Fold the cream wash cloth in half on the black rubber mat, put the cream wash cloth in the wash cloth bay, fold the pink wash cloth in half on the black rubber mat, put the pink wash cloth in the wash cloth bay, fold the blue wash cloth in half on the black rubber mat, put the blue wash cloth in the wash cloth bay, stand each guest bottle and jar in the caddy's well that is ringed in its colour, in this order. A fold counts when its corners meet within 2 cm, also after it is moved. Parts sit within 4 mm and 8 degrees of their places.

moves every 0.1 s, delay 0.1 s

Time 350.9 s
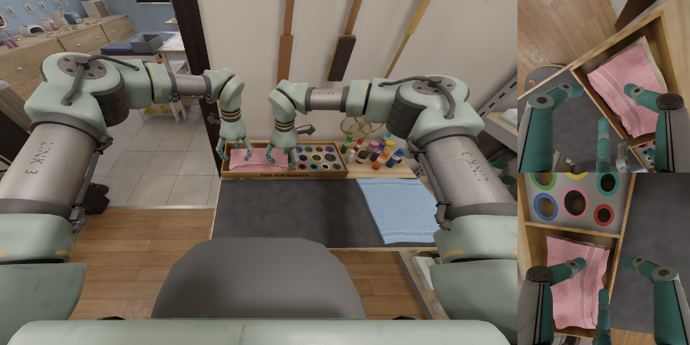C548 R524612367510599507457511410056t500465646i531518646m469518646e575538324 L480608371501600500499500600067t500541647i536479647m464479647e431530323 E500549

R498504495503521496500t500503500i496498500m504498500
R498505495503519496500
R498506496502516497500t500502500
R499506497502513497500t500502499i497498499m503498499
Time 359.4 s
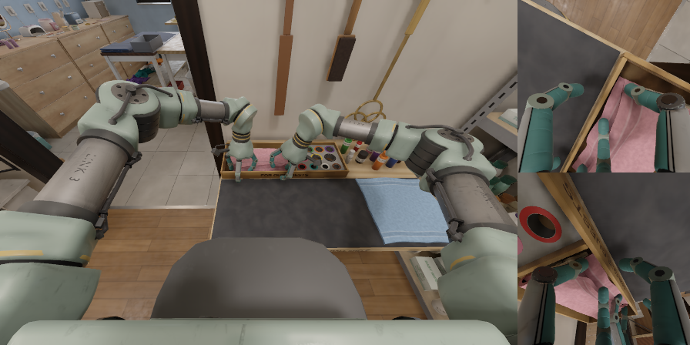C548 R523624365469595508421479442052t500466647i529517647m471517647e596560317 L483626363491599486416500555068t500542647i536479647m464479646e439542327 E500549

R499499496501508502500 L500500497498495496500
R499499495501508502500 L500500497498495496500
R498499495501508502500 L500500497498495496500
R498498496500508501500 L499500498498494496500
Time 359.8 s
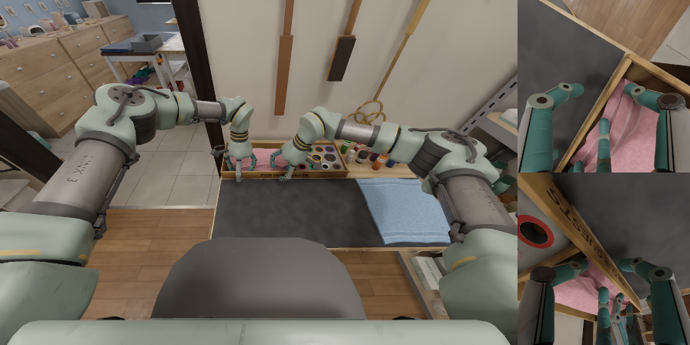C548 R523624364468594511417478449051t500466646i529517647m471516647e598561316 L483626363496599484414505550068t500542647i536479647m463479647e437543326 E500549

R498498496500507501500 L499500498498495497500m500499500
L499500498498496497500
R500499498500503500500
R500499499 Lt500499500
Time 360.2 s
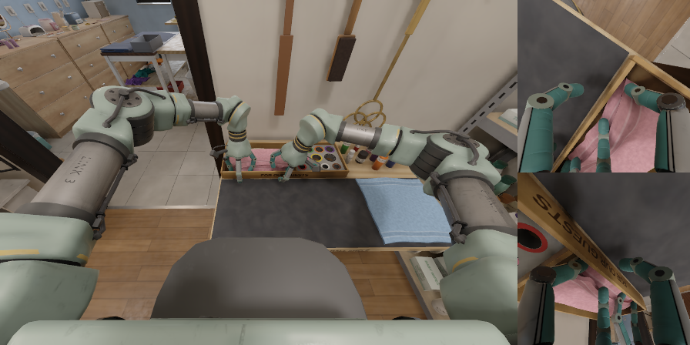C548 R523624363468594513414477454051t500466646i529517647m471517647e599561315 L483626363500598482412508546068t500542646i536479647m463479647e436544326 E500549

hold
Lm500501500
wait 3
R499497499
L500499498m501500500
R499496499 L500498498
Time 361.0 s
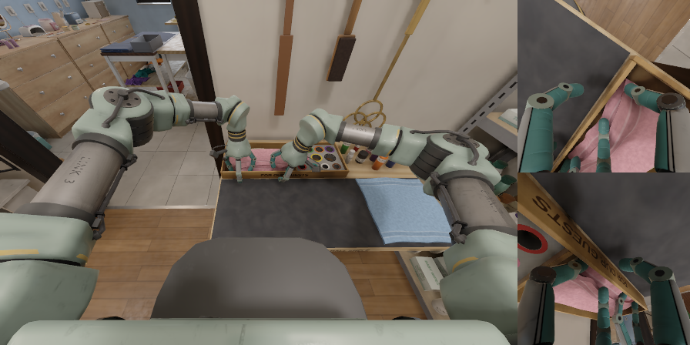C548 R523623364469594513414477455051t500466646i529517647m471516647e599561315 L483626363500598482412509546068t500542646i536479647m463479647e435544326 E500549

R500495498 L500496498t500499501
R500494498 L500495498
R500493499 L499494498
R500492499 L499492498
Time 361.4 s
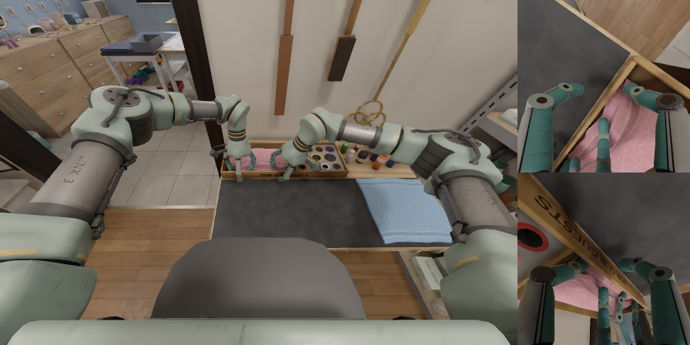C548 R523622363468594513414477455051t500466646i529517647m471517647e599561315 L483625362500598482412509546067t500542647i536479647m464479647e435543326 E500549

R499490499 L499491498
R499488499 L500488499
R499485498 L500485499t500500499
R500483498 L500483499
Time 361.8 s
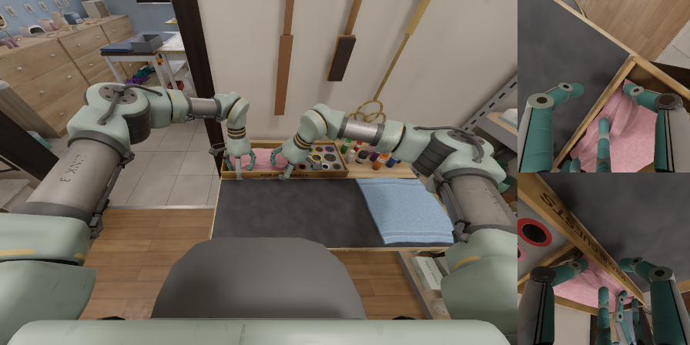C548 R523619363469594513414477455051t500466646i529517647m471517647e599559315 L483622362500598482412509546067t500541647i536479647m464479647e435541326 E500549

R500482499 L499482498t500501499
R500483499 L499483498
R499486499 L499484499
R499489499500498499500 L499487499500502500500
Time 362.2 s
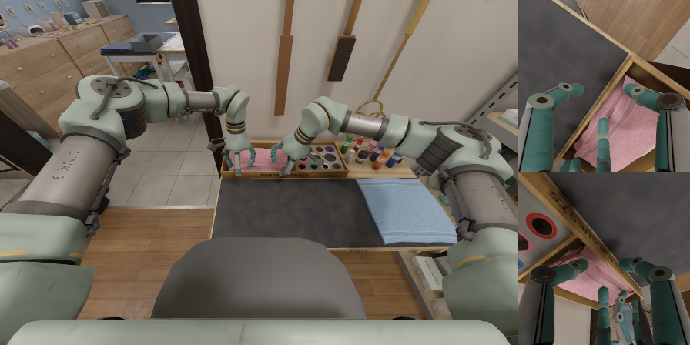C548 R523614363469594513414477455051t500466646i529517647m471517647e599556315 L483617362501598482412509546067t500542646i536479647m464479647e434538326 E500549

R499491500501496499500 L499489500501503500500
R500492501501494498500 L499490500501506500500
R500493501500492497500 L499490500502508500500
R500493501500489496500 L498491501502511499500
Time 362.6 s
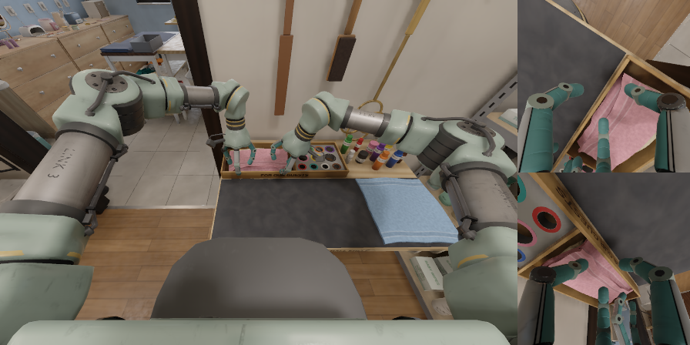C548 R523612364469594512416479450051t500466646i529517647m471517647e599554316 L483614363500598482414509550067t500542646i536479647m464479647e435536325 E500549

R500493502500487494500 L498491501503513499500
R500493503501484494500 L498492502503515498500
R500494503501482493500 L498492502503517498500
R500495503501481493500 L497493503503518498500
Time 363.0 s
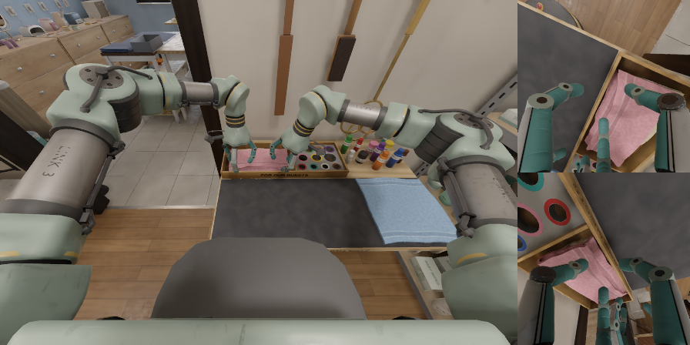C548 R523610365474596508424484437051t500466646i529517647m471517647e595550318 L483611364499599485423508563067t500542646i536479647m464479647e434534325 E500549

R500495503501480492500 L497493503504520498500
R500496503501479491500 L497494503504521498500
R500496504501478491500 L497495503505521498500
R500497504500478491500 L498496504505521498500
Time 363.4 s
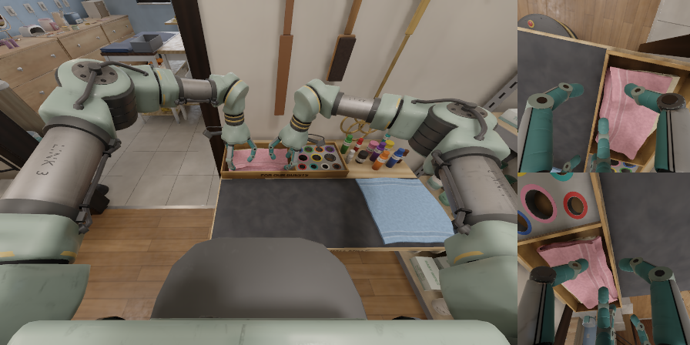C548 R524610366481598504439491422051t500466646i529517647m471516647e590546320 L482610365498599490439507579067t500542646i536479647m464479647e433532324 E500549

R500497504500478491500 L497496504505521498500
R500497504501478491500 L497496504504521498500
R500497503501478491500 L497496503504521498500
R500497503501480492500 L498497502504520499500
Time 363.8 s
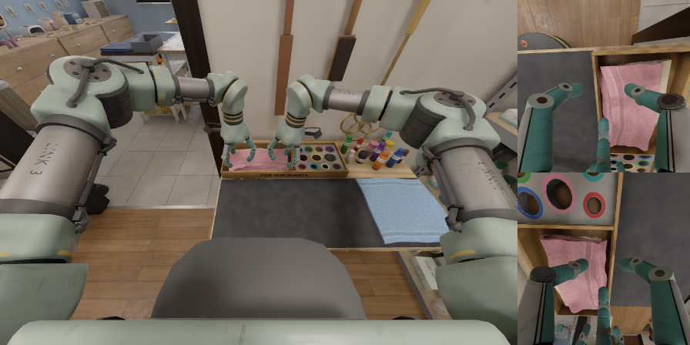C548 R524609367490600501458496409051t500466646i529517647m471516647e584542322 L481609367499600495458504591067t500542646i536479647m464479647e431531324 E500549

R500498502501481493500 L498498502504518499500
R501498502501483493500 L498498502504516499500
R500499502501485494500 L498499502503514499500
R501499501500489495500 L499499501502511499500
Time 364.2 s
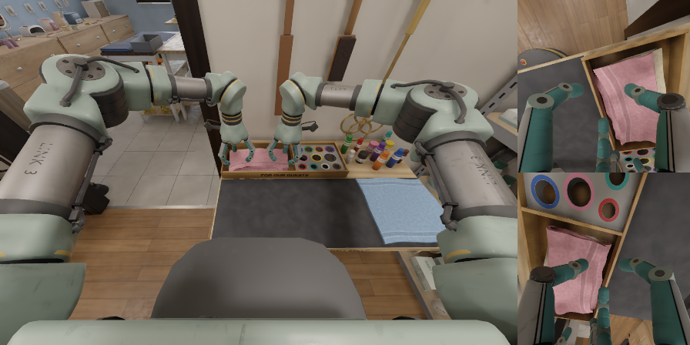C548 R524609368498600500477500403051t500466646i529517647m471516647e579539323 L481609368499600499476501597067t500542646i536479647m464479647e430530323 E500549

L499499501501507499500
hold
hold
hold
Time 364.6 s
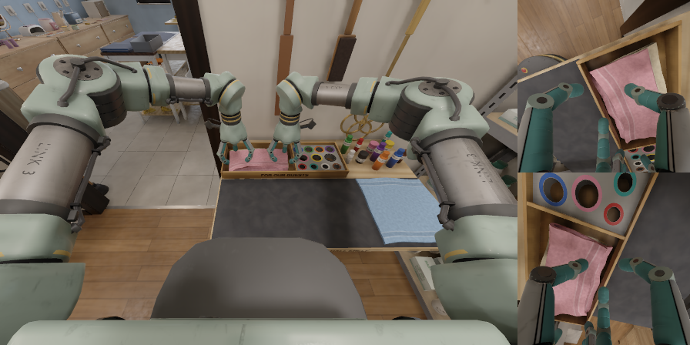C548 R525609369500600500482500402051t500466646i529517647m471516647e578539323 L481609369500600500482500598067t500542646i536479647m464479647e429531323 E500549

hold
R499499498500504499500t500499500i501501500m499501500
R497499497500509498500t500497500i502502500m498502500
R496500496499514496500
R496501495499518495500t500496500i503502500m497502500
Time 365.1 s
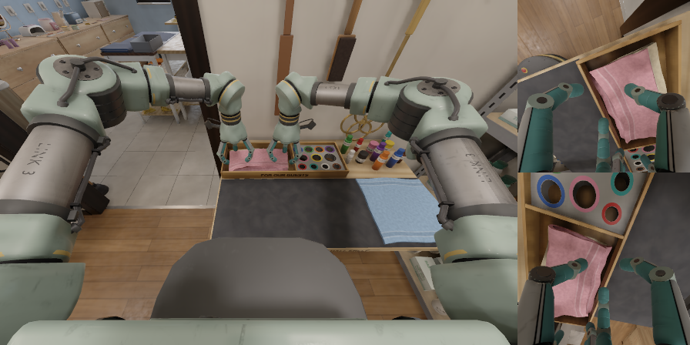C548 R524609368502600499475500403056t500464646i531518647m469518647e576538324 L480609369500600500482500598067t500542646i536479647m464479647e429531323 E500549

R495502495499521495500
R495503495499523495500t500497500i504502500m497502500
R495504494498523494500
R495505494498522494500t500497500i503501500m497502500
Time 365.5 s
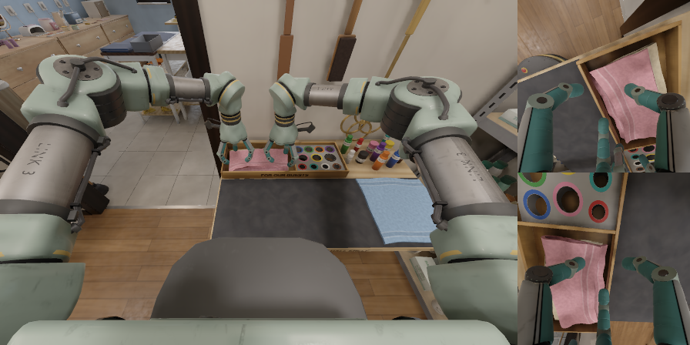C548 R523610367507600497454500411063t500461646i534520647m466520647e572539325 L481609369500600500482500598067t500542646i536479647m464479647e429531323 E500549

R496506495498521494500i502501500
R496507496499518495500m498501500
R497508496499514496500
R498509497500510498500
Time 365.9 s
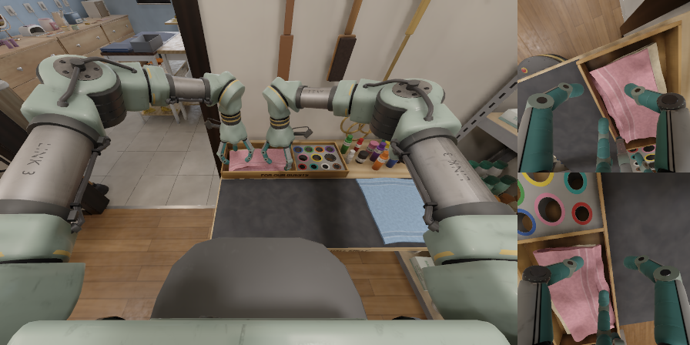C548 R522613366512599493436502423067t500459646i536521647m464521647e568540326 L481609369500600500482500598067t500542646i536479647m464479647e429531323 E500549

R499511497500506499500
R500512498
R500514498
R500514499
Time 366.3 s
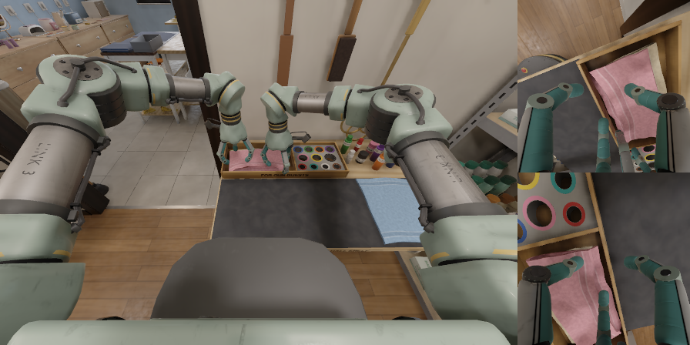C548 R521617366513599492432503426067t500458646i536521647m464521647e567543326 L481609369500600500482500598067t500542646i536479647m464479647e429531323 E500549

R500514499
R500513499
R501512499
R501511499
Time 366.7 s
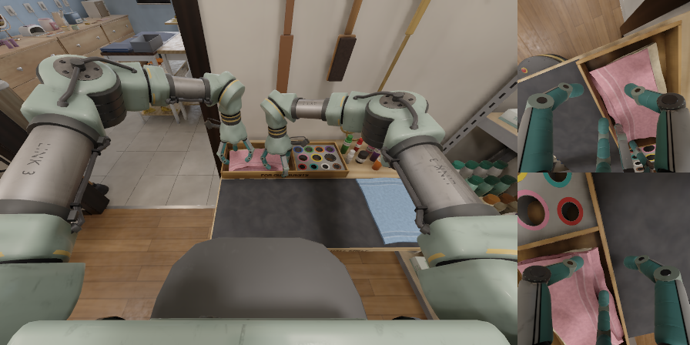C548 R521621366513599492432503426067t500458646i536521647m464521647e567546326 L481609369500600500482500598067t500542646i536479647m464479647e429531323 E500549

R501509498
R500508498
R500506498
R500505499
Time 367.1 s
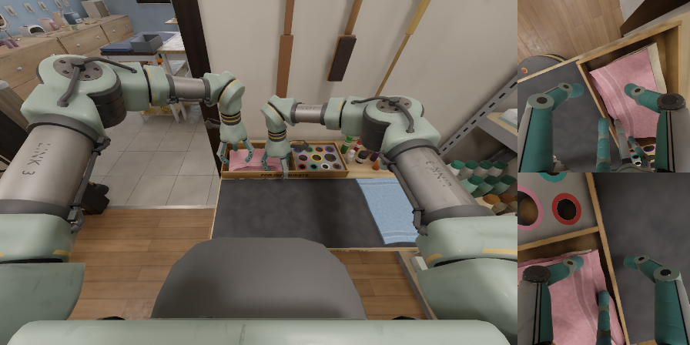C548 R521625365513599492432503426067t500458646i536521647m464521647e567548326 L481609369500600500482500598067t500542646i536479647m464479647e429531323 E500549

R500503498500502500500
R500502497500505500500
R500501497500507500500
R500500496499507500500t500500501
